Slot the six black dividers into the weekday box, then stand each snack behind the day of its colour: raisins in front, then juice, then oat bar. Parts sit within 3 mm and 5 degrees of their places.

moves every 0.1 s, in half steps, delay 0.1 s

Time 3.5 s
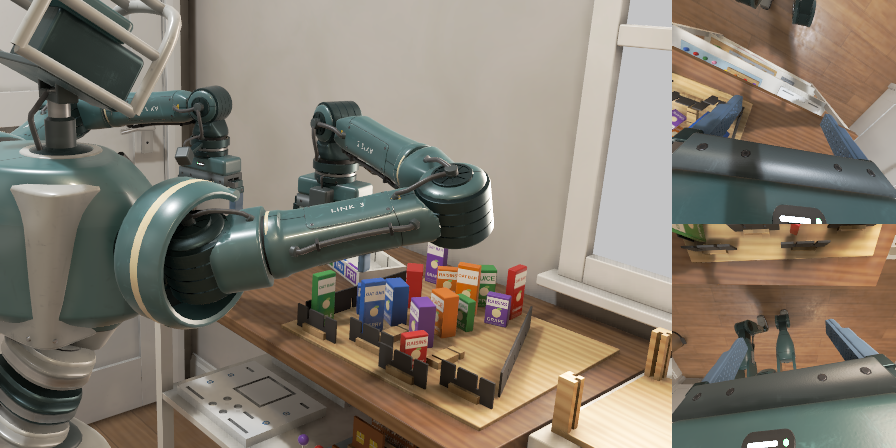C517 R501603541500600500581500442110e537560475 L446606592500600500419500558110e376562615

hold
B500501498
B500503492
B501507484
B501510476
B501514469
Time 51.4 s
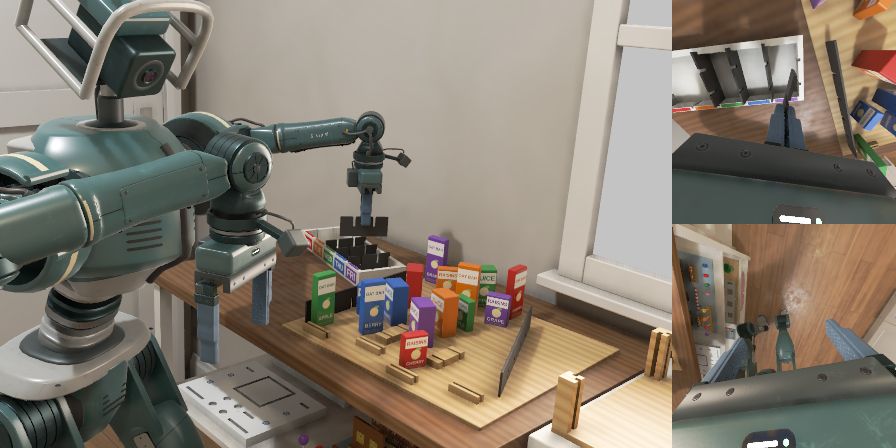C517 R474603466500600501461500408110e417559418 L520627677500600499514499401003e446585673

L468506605502478501500
L470508606502476501500
L470508606500476500500e498500499
L469512604501476498500e506504500
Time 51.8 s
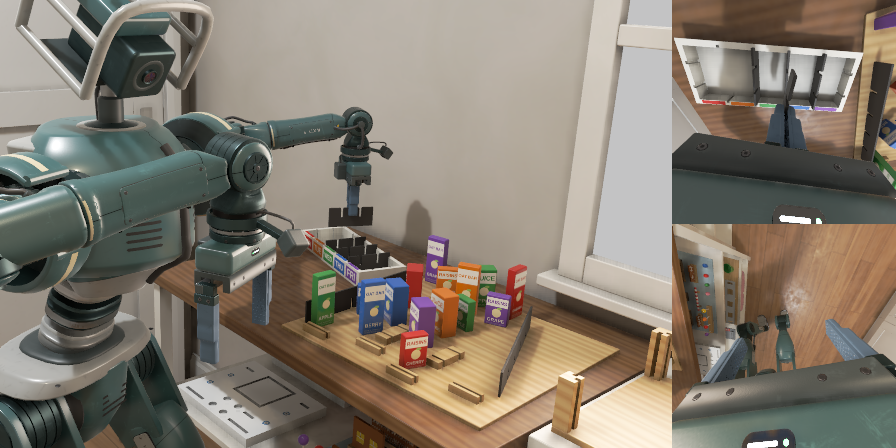C517 R474603466500600501461500408110e417560418 L513628700500600499531499405003e444584673

L470520602502476501500e515500499
L475532593502484501500e524500498
L480544580
L487548553
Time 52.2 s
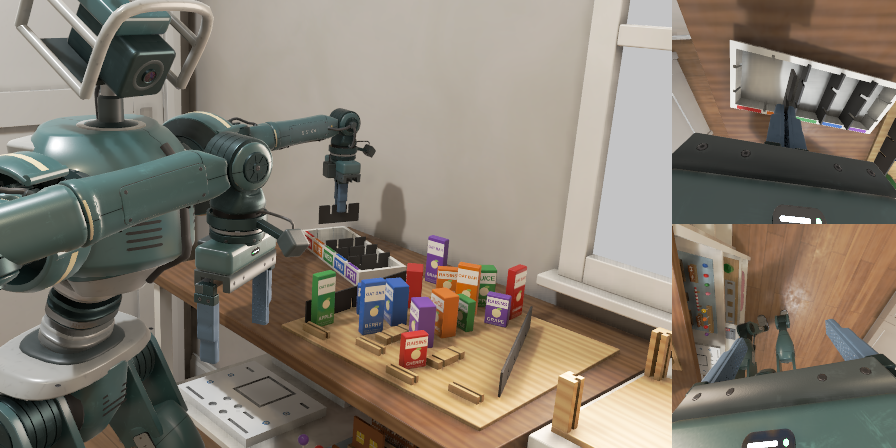C517 R474603466500600501461500408110e417559418 L508634717500600499542499409003e447584673

L494544528
L500526511
hold
L501500498
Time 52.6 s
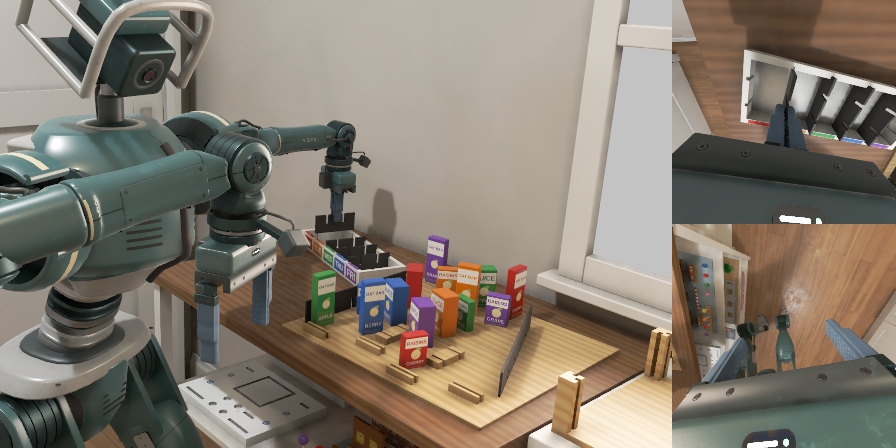C517 R474603466500600501461500408110e417559418 L506641723500600500542500409003e451585673

hold
hold
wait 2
L502510501
L502518501
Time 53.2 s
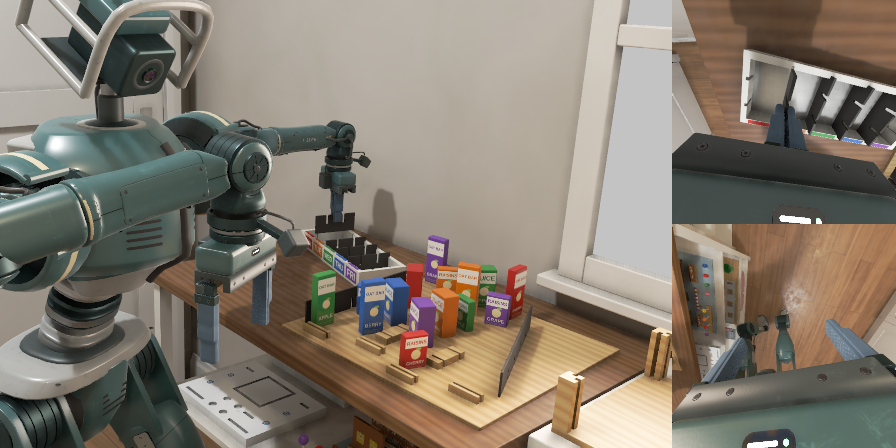C517 R474603466500600501461500408110e417559418 L506641723500600500542500409003e451585673

L502520501
L500514500
L500508500
hold
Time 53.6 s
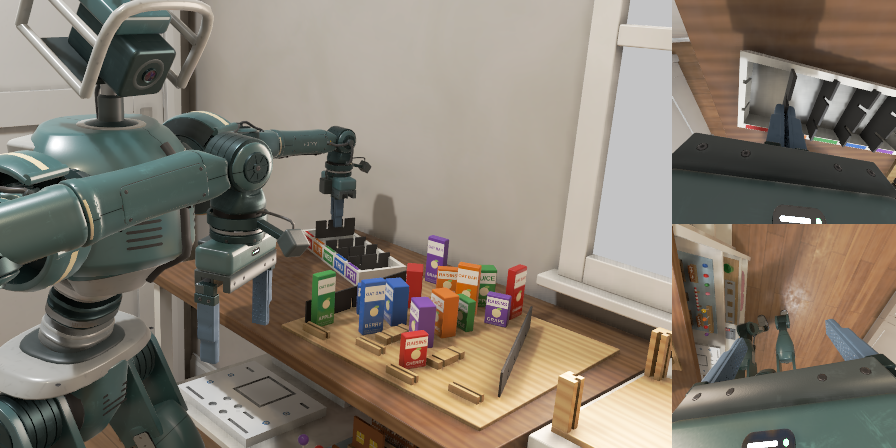C517 R474603466500600500461500408110e417559418 L506645723500600500542500409003e451586673

hold
hold
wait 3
L500518500
L500534500
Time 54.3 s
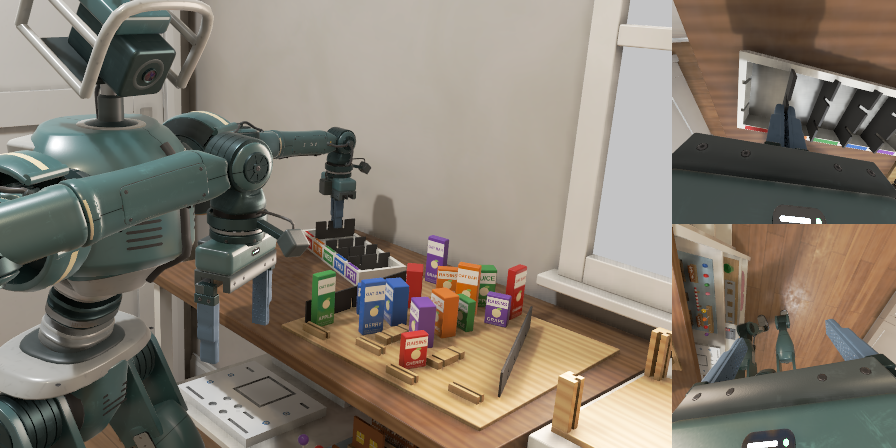C517 R474603466500600501461500408110e417559418 L506645723500600500542500409003e451586673

L500536500
L500528500
L500516500
hold
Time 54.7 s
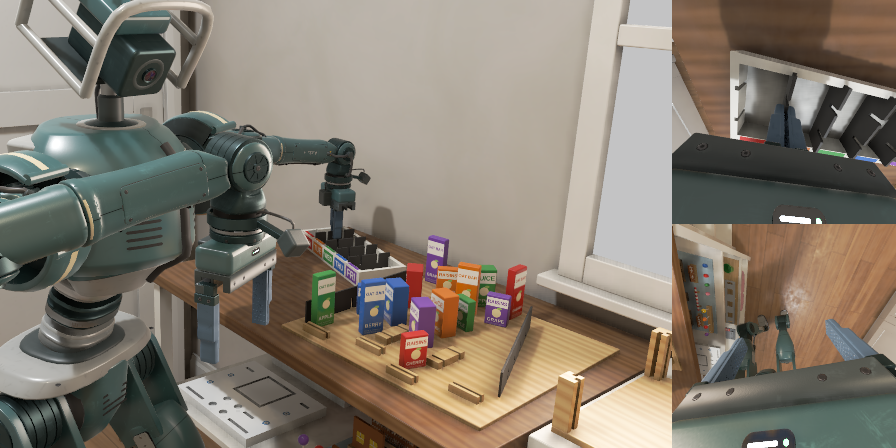C517 R474603466500600501461500408110e417559418 L506652723500600500542500409003e452587672

hold
L500502500500500500513
hold
hold
hold
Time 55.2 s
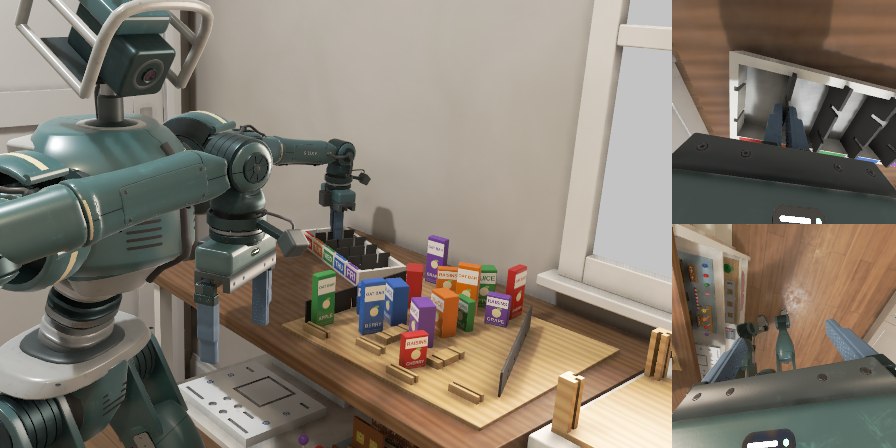C517 R474603466500600501461500408110e417559418 L506652723500600500542500409011e452587672

hold
hold
L500476500
L502452494500500500504e490492503
L505444470500498500500e471496502
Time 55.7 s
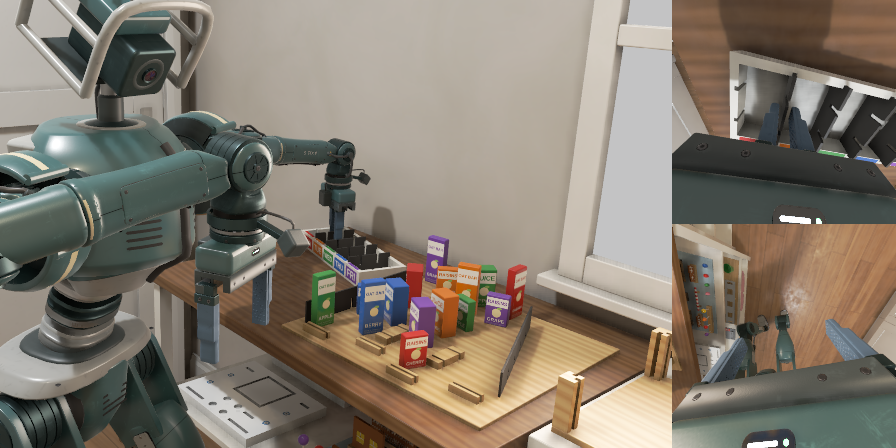C517 R474603466500600500461500408110e417559418 L506651723500600500542500409016e452587673

L508452443500496500500e457500501
L510468419500492500500e454500503
L512486402500490500500e456508499
L514494397500490500500e463508497
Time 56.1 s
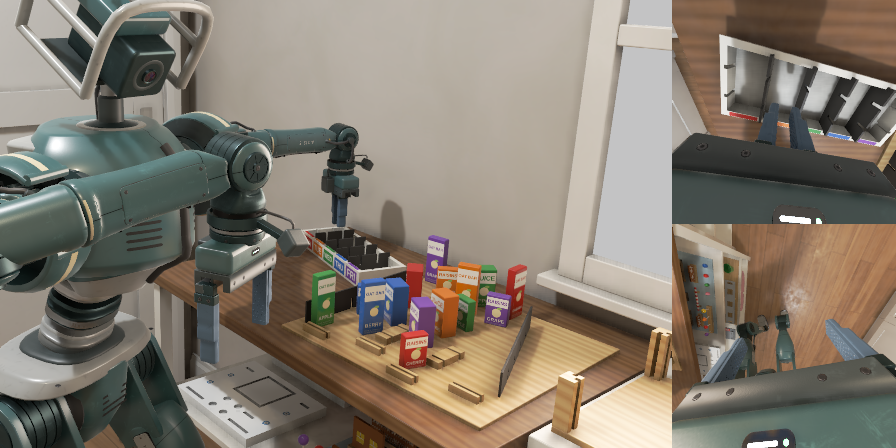C517 R474603466500600500461500408110e417560418 L508640710500600500546500411020e442587673

L515494395498488499500e475508497
L513494394497488501500e484506498
L515494395498488499500e490504498
L515496395498488499500e503506499
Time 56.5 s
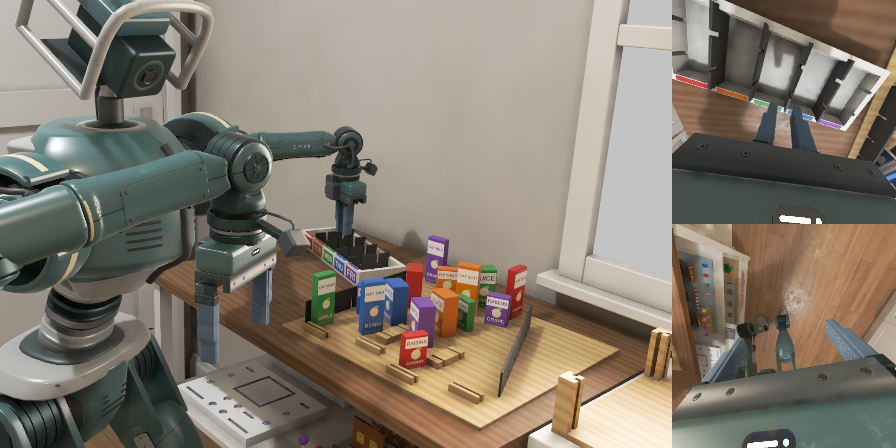C517 R474603466500600500461500408110e417559418 L511639687500600501553501415020e437588673

L515496395497488501500e506504500
L515496393497488501500e516500502
L515494393500488500500e523500502
L515494395500490500500e533498501
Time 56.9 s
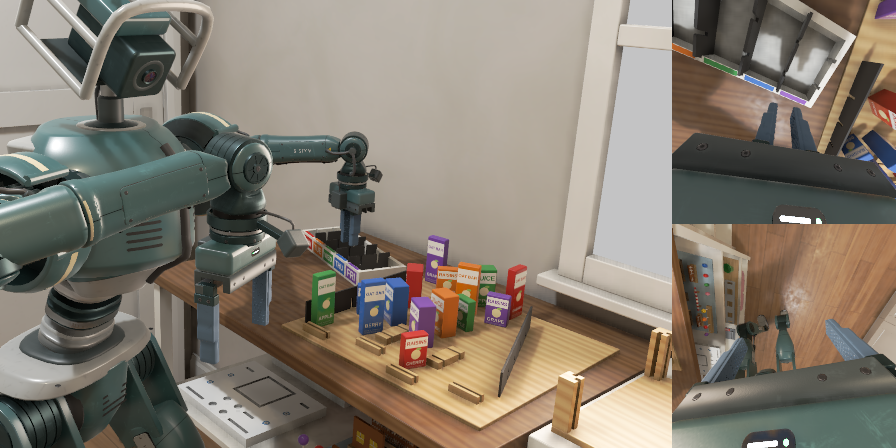C517 R474603466500600500461500408110e417559418 L514638665500600500560500420020e440588673

L514494397498490499500e542494500
L513494398498488499500e547490500
L513498405498488499500e549490499
L511510429
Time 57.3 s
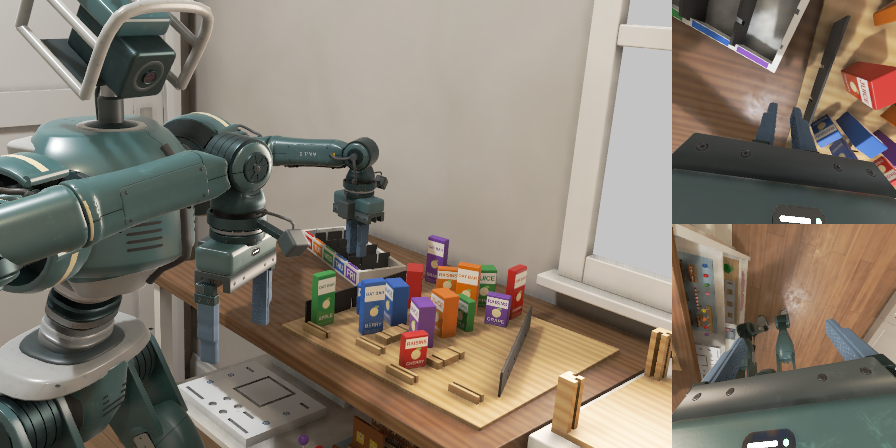C517 R474603466500600500461500408110e417559418 L516637645500600501566500425020e447587673

L507522458
L502518482
hold
hold
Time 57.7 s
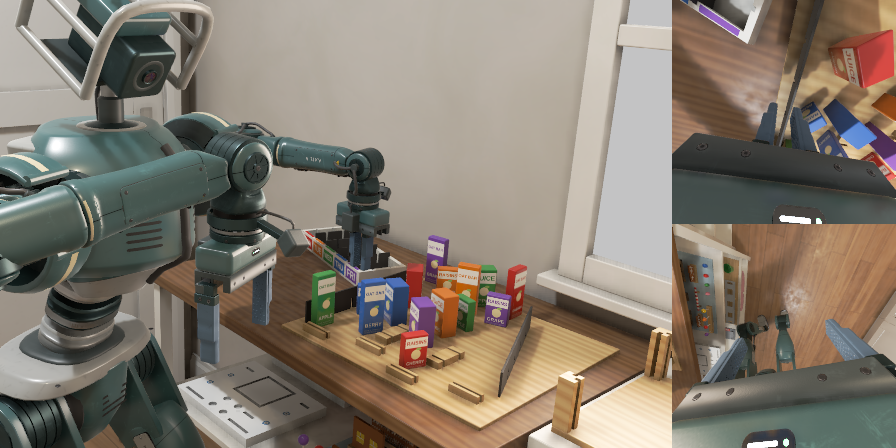C517 R474603466500600500461500408110e417559418 L518640634500600500568500427020e453586673

hold
hold
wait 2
L508512490
L515526482
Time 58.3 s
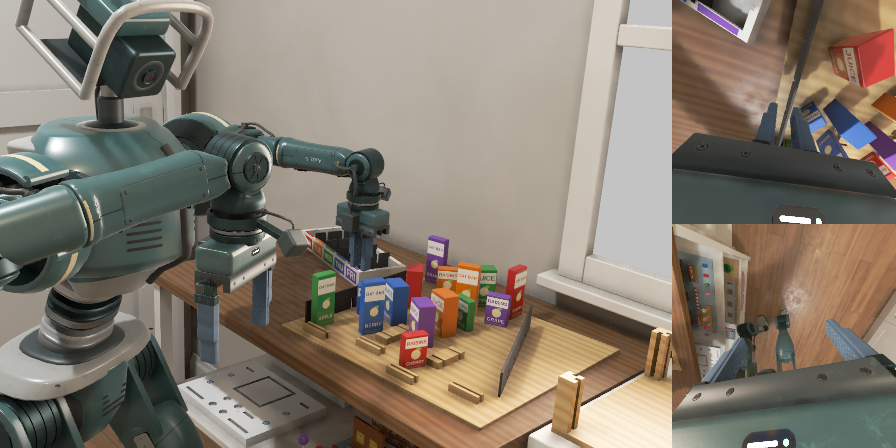C517 R474603466500600501461500408110e417559418 L518640634500600500568500427020e454585673

L512538485
L506542496
L500540500
L500534500500500500500
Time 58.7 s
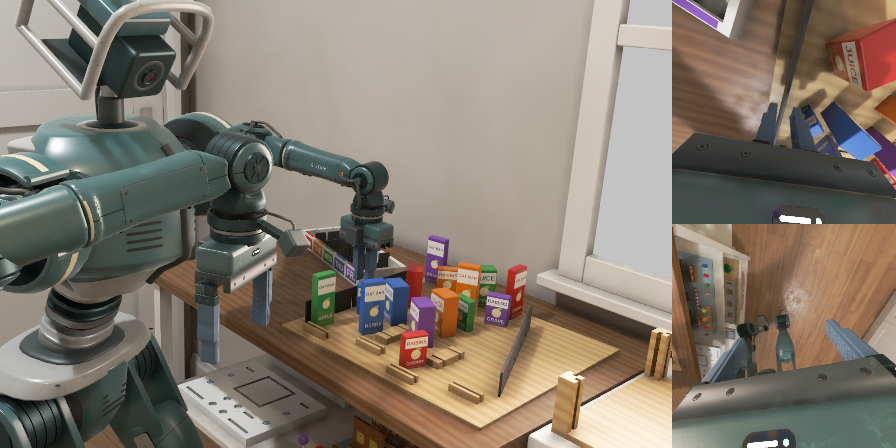C517 R474603466500600500461500408110e417559418 L520648632500600500568500427020e458584672

L500520500
hold
hold
L500500500500500500480
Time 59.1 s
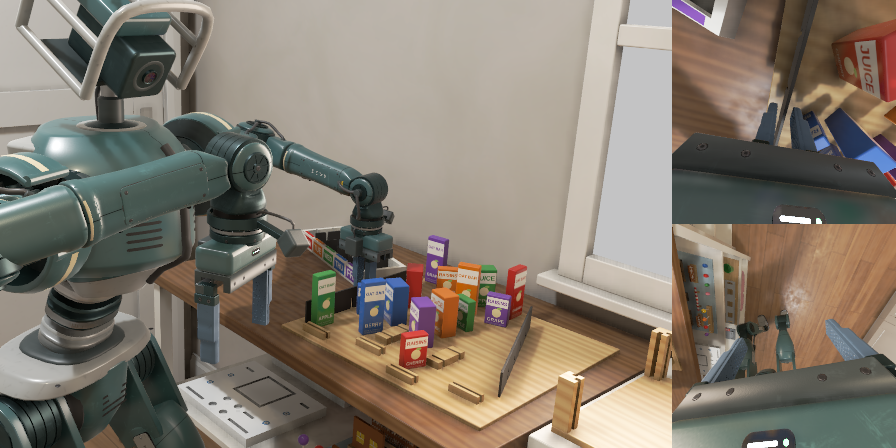C517 R474603466500600500461500408110e417559418 L520651632500600500568500427020e458583672

hold
hold
hold
hold
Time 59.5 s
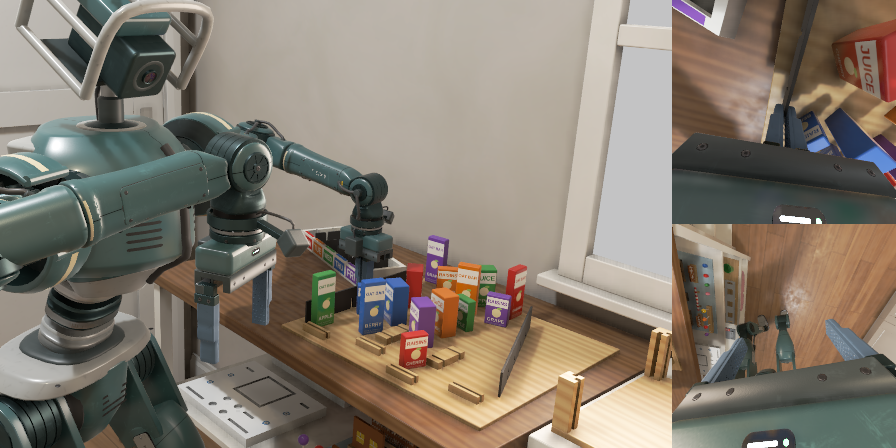C517 R474603466500600501461500408110e417559418 L520652632500600500568500427003e458583672

hold
L501472504e491508501
L498446512e482512502
L494440528500504500500e473510503
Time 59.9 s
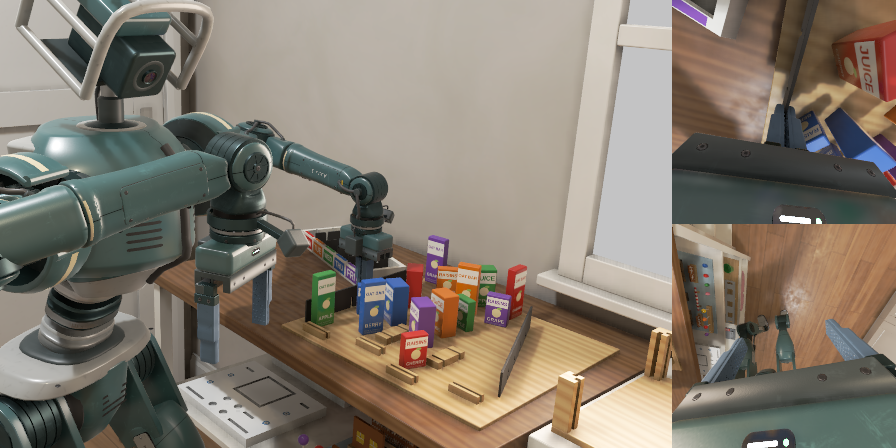C517 R474603466500600500461500408110e417559418 L520649632500600500568500427003e457584672

L494446540500510500500e471510502
L496462541500522500500
L494478534500532500500
L495488532502538501500
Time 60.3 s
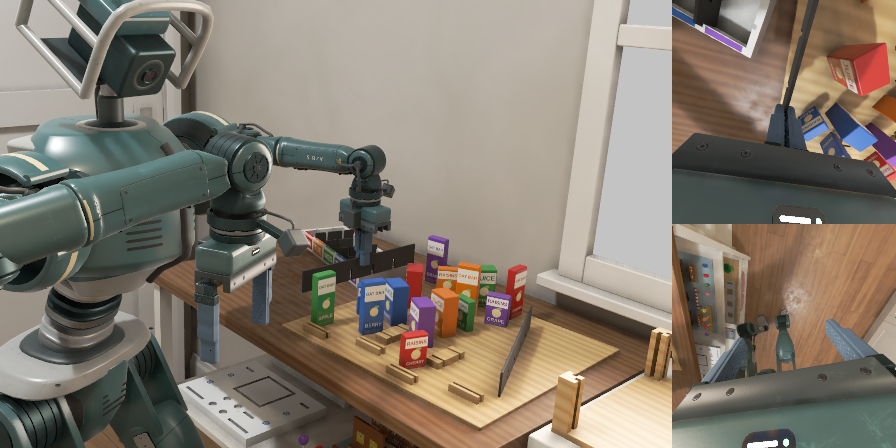C517 R474603466500600501461500408110e417559418 L519638640500600500559499419003e451586673

L495492537502538501500
L495496538502538501500
L494496540500538500500e481508500
L493496542500538500500e481510500
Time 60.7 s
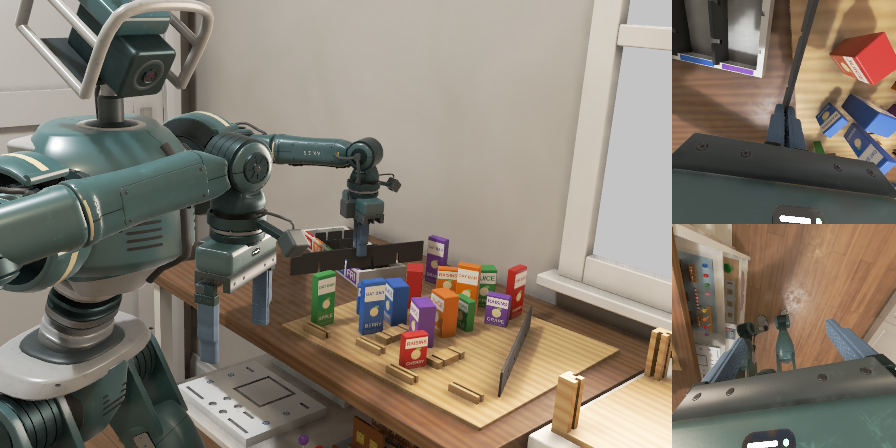C517 R474603466500600501461500408110e417559418 L518636647500600500537500407003e448586673

L494498545500538500500
L494500545502538501500
L494498545502538501500
L493498544500538500500
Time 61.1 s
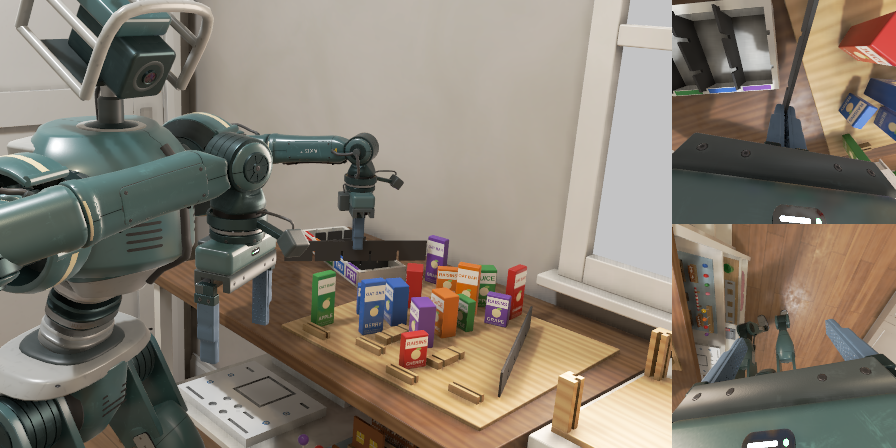C517 R474603466500600501461500408110e417559418 L517636657500600500506500400003e443587673

L493498542500540500500e485504499
L495498543500540500500e490506498
L494500545500538500500e492502499
L493500544500538500500e494498500
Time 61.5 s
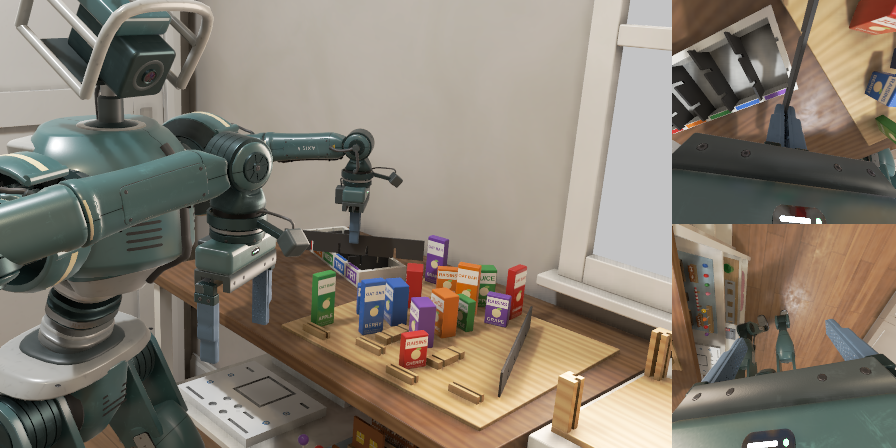C517 R474603466500600501461500408110e417559418 L515635666500600500481500402003e441587673

L493498544502538501500e494498500
L495496543502538501500e494498500
L495498543500538500500
L493498544500538500500
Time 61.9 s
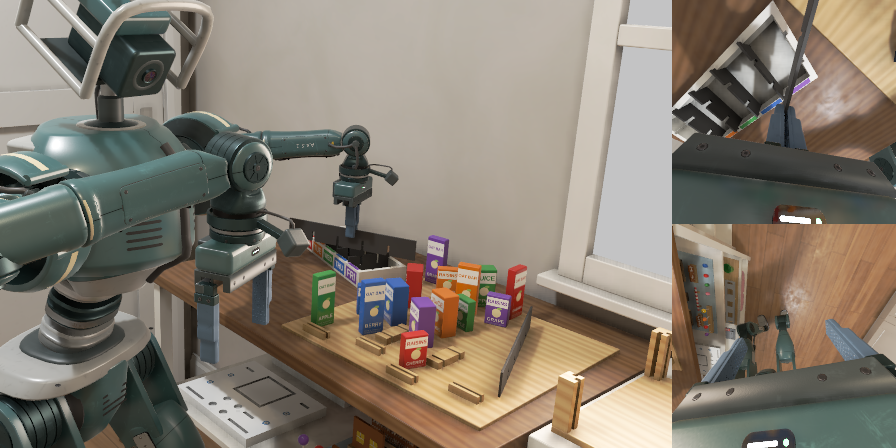C517 R474603466500600501461500408110e417559418 L514635676500600500451500413003e439587673

L493498544500540500500
L494500540500540500500
L495500538500538500500e500500500
L495500537502538501500e500500500
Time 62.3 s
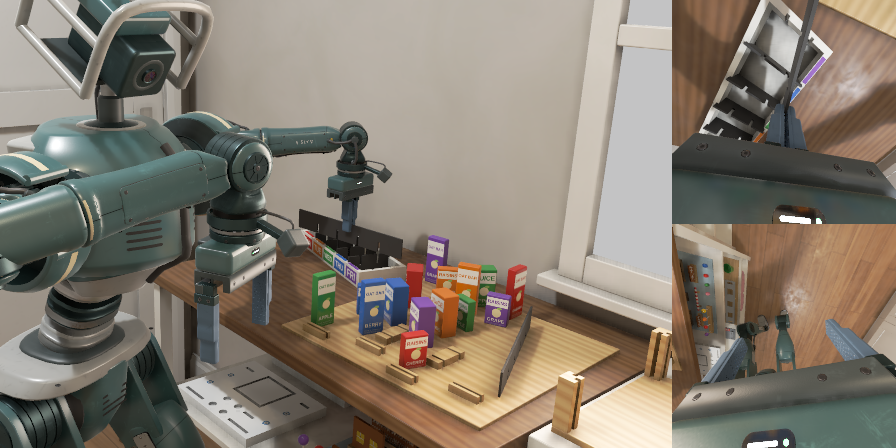C517 R474603466500600501461500408110e417559418 L513635684500600500431500428003e439586673

L495500537502538501500e502498501
L496502535500536500500e506500500
L495504537500532500500
L495512538500520500500
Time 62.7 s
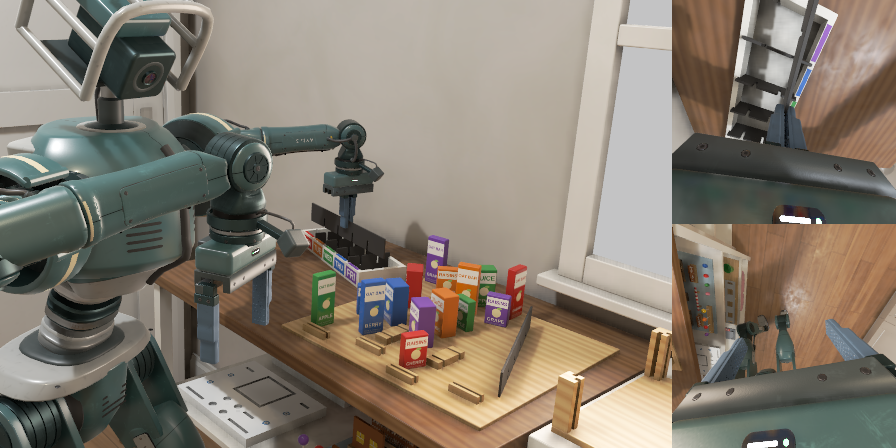C517 R474603466500600501461500408110e417559418 L512635693500600500412500452003e440586673

L495520537
L498514523
hold
hold
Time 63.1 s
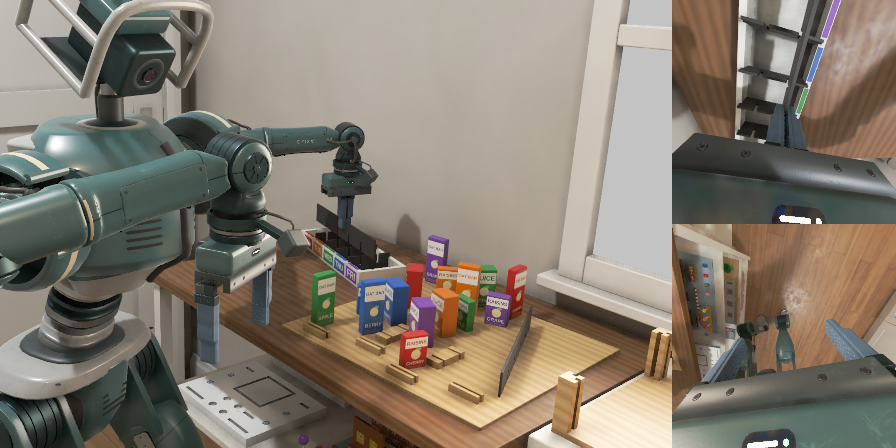C517 R474603466500600501461500408110e417559418 L511638700500600500410500457003e441585673

hold
hold
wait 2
L499512497500502500500
L499522496
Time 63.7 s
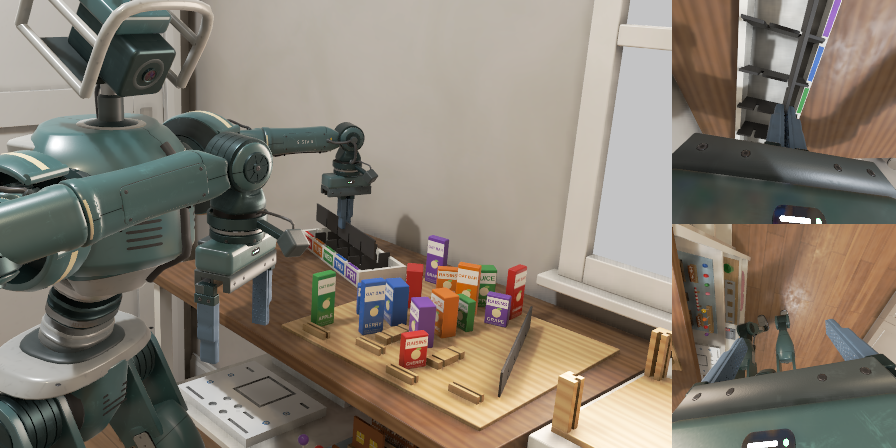C517 R474603466500600501461500408110e417559418 L511638699500600500410500457003e441585673

L499526497
L500522500
L500518500
L502514501
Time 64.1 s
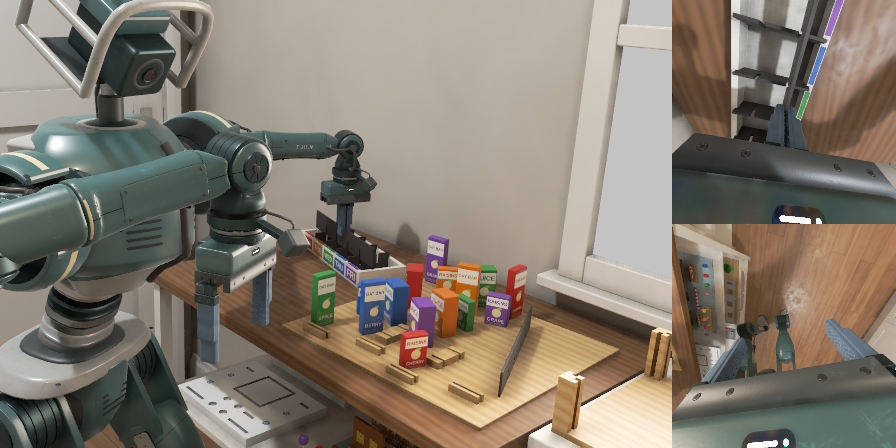C517 R474603466500600500461500408110e417559418 L511643699500600500409500458003e440586673

L500508500
hold
L500500500
hold
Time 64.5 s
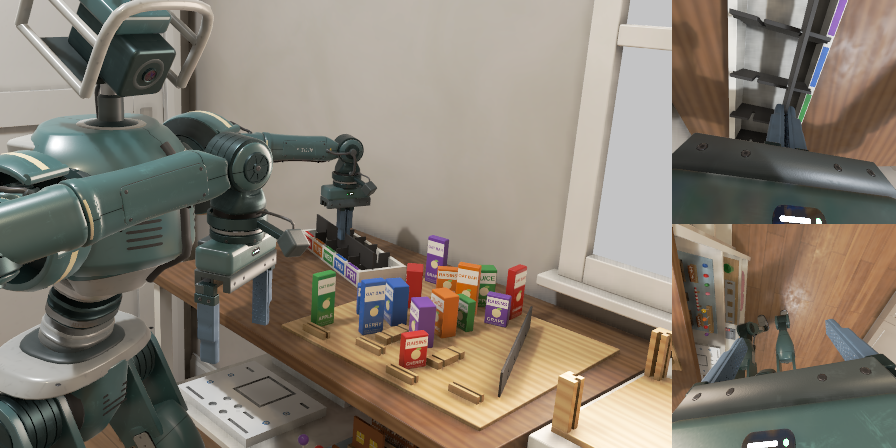C517 R474603466500600501461500408110e417559418 L511645699500600500409500458003e441586673

hold
hold
hold
hold
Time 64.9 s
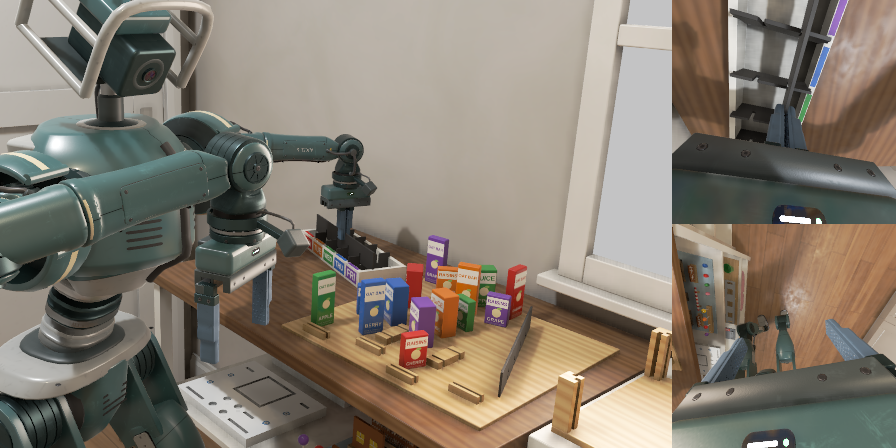C517 R474603466500600500461500408110e417559418 L511645699500600500409500458003e441586673

hold
hold
hold
hold
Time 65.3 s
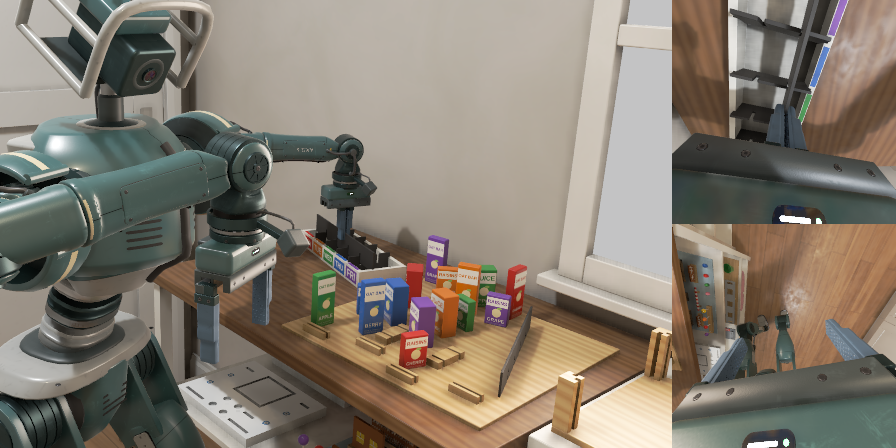C517 R474603466500600500461500408110e417559418 L511645699500600500409500458003e441586673

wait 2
L500508500e500508500
L500516500e501514498
L500522500e503510499
L500524500
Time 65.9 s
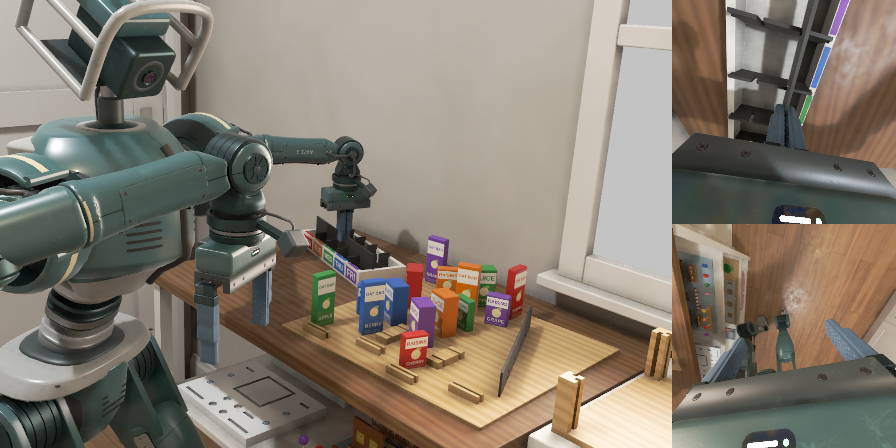C517 R474603466500600500461500408110e417559418 L511647699500600500409500458003e441588673

L500526500
L500524500
L500514500
hold
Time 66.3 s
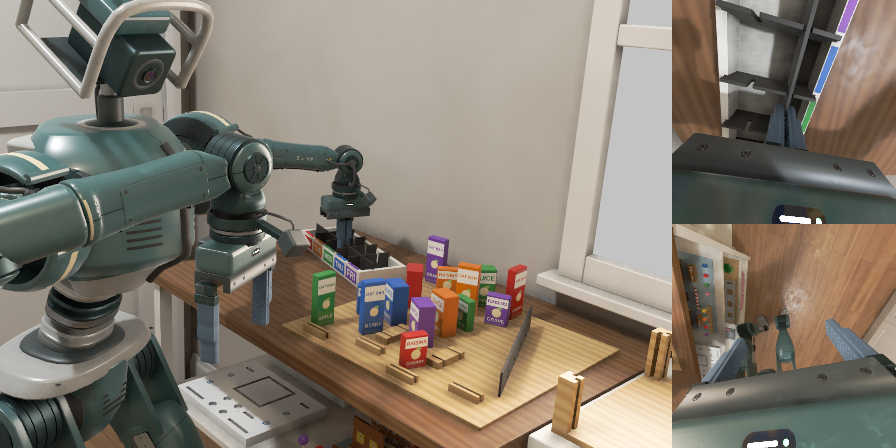C517 R474603466500600501461500408110e417559418 L511652699500600500409500458003e441588673

hold
L500504500500498500513
hold
L500502500500500500500
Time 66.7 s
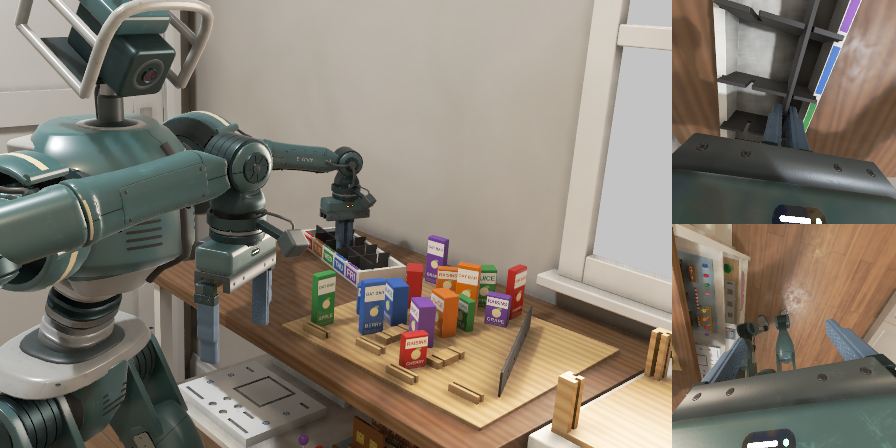C517 R474603466500600501461500408110e417559418 L511653699500600500410500457012e441588673

hold
hold
hold
hold
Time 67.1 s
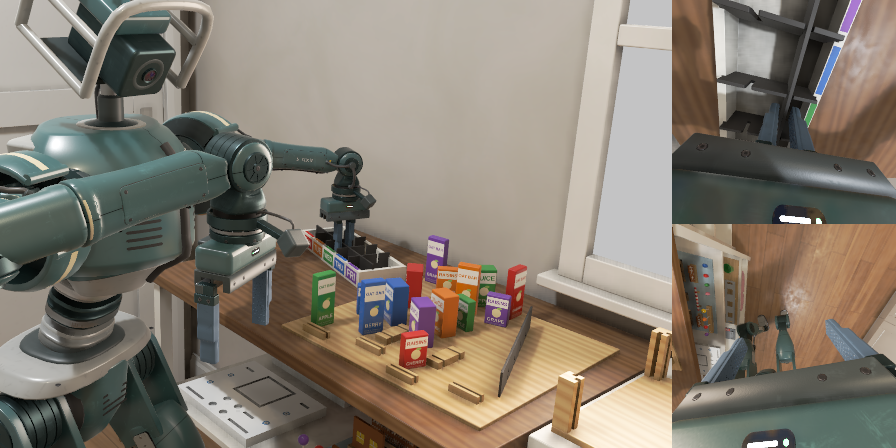C517 R474603466500600501461500408110e417559418 L511653699500600500409500458016e441588673

hold
L501474498
L504448495500500500504
L511432483e497488501
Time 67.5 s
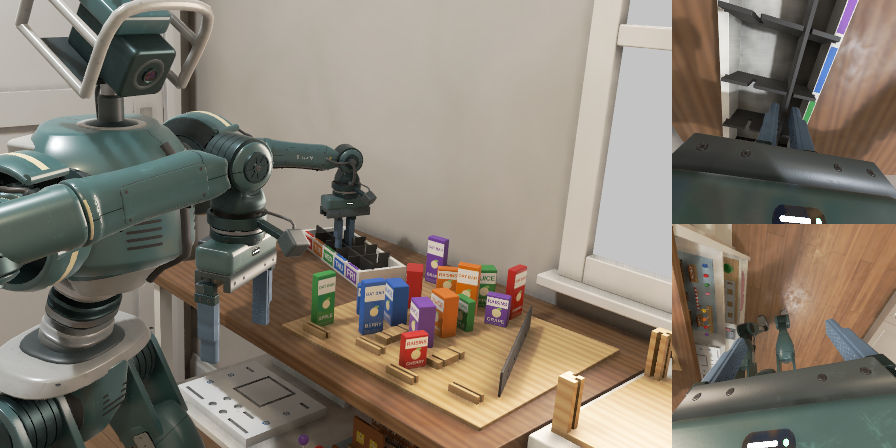C517 R474603466500600500461500408110e417559418 L511649699500600500409500458016e441588673

L520428469e510496502
L534438446500506500500
L547454428500512500500
L554472415500516500500
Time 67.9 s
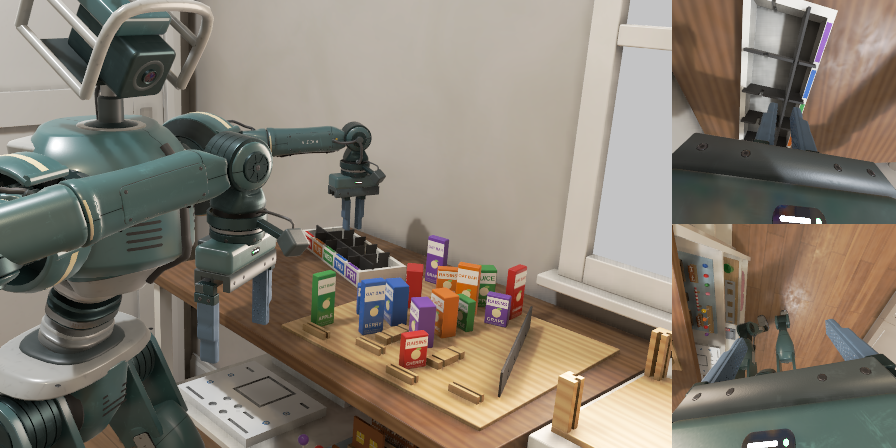C517 R474603466500600500461500408110e417559418 L516635690501600500408501460020e442586673

L557486412500518500500
L558492410500518500500e554496496
L559494408500518500500
L560492409500518500500
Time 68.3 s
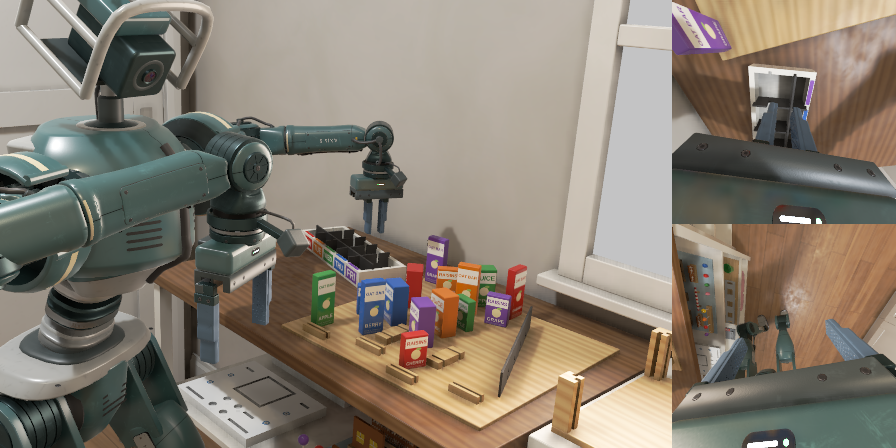C517 R474603466500600500461500408110e417559418 L530632669500600500403501474020e455583673

L559494408497520501500
L559494408498520499500
L558494410500518500500
L558492410500518500500
